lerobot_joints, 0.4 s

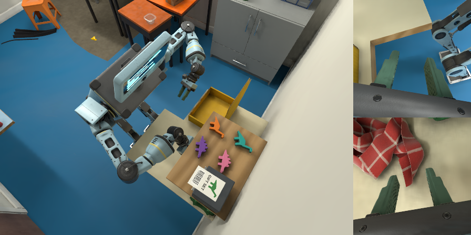R joints 122 24 -94 109 43 -84 -90, 596 -54 792, 67 1 -74, 0 -100 -2, 42. L joints 120 97 -97 143 -52 51 -94, 298 219 815, -5 -80 -60, -88 32 -35, 40. Torso joints 257. Base. Camera 742 -372 1936, -30 35 -89, 80 60 -3
{"right_j1.pos": 122.5, "right_j2.pos": 23.8, "right_j3.pos": -94.0, "right_j4.pos": 109.3, "right_j5.pos": 43.0, "right_j6.pos": -83.6, "right_j7.pos": -89.7, "right_grip.pos": 38, "left_j1.pos": 120.3, "left_j2.pos": 96.9, "left_j3.pos": -97.3, "left_j4.pos": 143.1, "left_j5.pos": -51.8, "left_j6.pos": 50.8, "left_j7.pos": -93.7, "left_grip.pos": 36, "t1.pos": 256.6, "forward.pos": 0.0, "left.pos": 0.0, "turn_left.pos": 0.0}

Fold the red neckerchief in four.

{"right_j1.pos": 122.2, "right_j2.pos": 23.5, "right_j3.pos": -94.0, "right_j4.pos": 107.5, "right_j5.pos": 42.8, "right_j6.pos": -82.5, "right_j7.pos": -90.7, "right_grip.pos": 46, "left_j1.pos": 120.3, "left_j2.pos": 96.9, "left_j3.pos": -97.3, "left_j4.pos": 143.1, "left_j5.pos": -51.8, "left_j6.pos": 50.8, "left_j7.pos": -93.7, "left_grip.pos": 36, "t1.pos": 256.6, "forward.pos": -0.1, "left.pos": 0.0, "turn_left.pos": 0.0}
